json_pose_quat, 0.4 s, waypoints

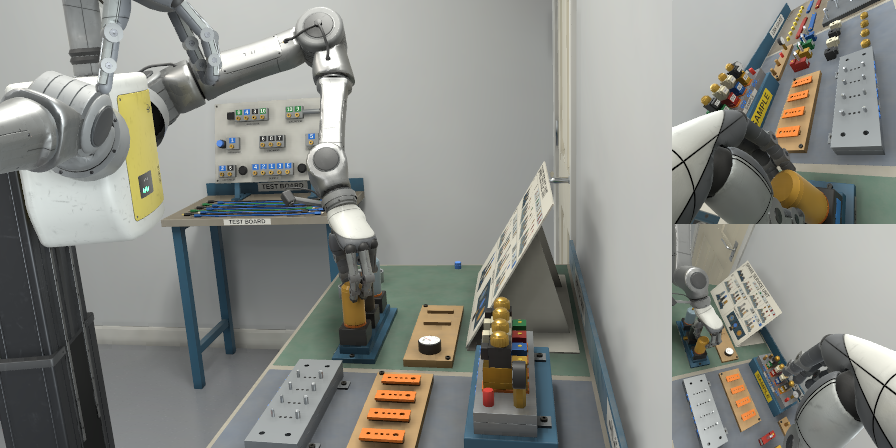R 264 -422 522, 0 0 -100, 94 34 0, 104, tips 9 -10 133, 25 112 135, 7 113 135, -11 113 131. L 483 -91 122, 1 0 -100, -38 93 0, 32, tips 14 -26 134, 25 -74 135, 7 -74 135, -11 -45 61. Base. Camera 464 -1282 535, 0 97 -24, 100 -2 -8
{"right": {"position": [0.264, -0.422, 0.522], "rotation": [0.001, -0.573, -0.819, 0.000], "gripper": 0.104, "thumb": [0.009, -0.010, 0.133], "index": [0.025, 0.112, 0.135], "middle": [0.007, 0.113, 0.135], "ring": [-0.011, 0.113, 0.131]}, "left": {"position": [0.483, -0.091, 0.122], "rotation": [0.004, -0.193, 0.981, 0.002], "gripper": 0.032, "thumb": [0.014, -0.026, 0.134], "index": [0.025, -0.074, 0.135], "middle": [0.007, -0.074, 0.135], "ring": [-0.011, -0.045, 0.061]}, "base": [0.000, 0.000, 0.000]}

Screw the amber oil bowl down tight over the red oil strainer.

{"left": {"rotation": [-0.001, 0.254, 0.967, -0.002], "gripper": 0.017, "thumb": [0.017, -0.052, 0.126], "index": [0.024, -0.061, 0.132], "middle": [0.007, -0.063, 0.131], "ring": [-0.011, -0.047, 0.060]}}
